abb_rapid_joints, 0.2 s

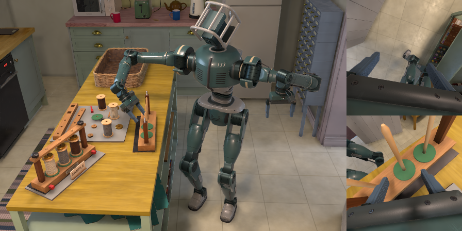R joints 97 73 -108 95 -46 66 -82, 442 -292 97, 1 67 -74, 100 -1 0, 75. L joints 114 97 -87 120 -79 114 -126, 288 441 219, 0 1 -100, 48 -87 -1, 110. Torso joints 411. Base. Camera 1911 735 1179, -75 -41 -52, -47 88 -3
T_ROB_R: MoveAbsJ [96.6,73.0,-108.1,94.6,-45.9,66.5,-81.8], vmax, fine, tool0;
T_ROB_R: g_MoveTo 75.4;
T_ROB_L: MoveAbsJ [114.2,96.7,-87.4,120.0,-79.1,114.5,-125.6], vmax, fine, tool0;
T_ROB_L: g_MoveTo 110.0;
Set_torso [410.6];
Set_base [0.0,0.0,0.0];

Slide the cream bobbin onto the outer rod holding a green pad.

T_ROB_R: MoveAbsJ [98.0,74.8,-107.2,92.7,-46.8,68.5,-79.8], vmax, fine, tool0;
T_ROB_L: MoveAbsJ [114.3,96.7,-87.3,119.9,-79.1,114.6,-125.6], vmax, fine, tool0;
Set_base [0.1,0.1,0.0];
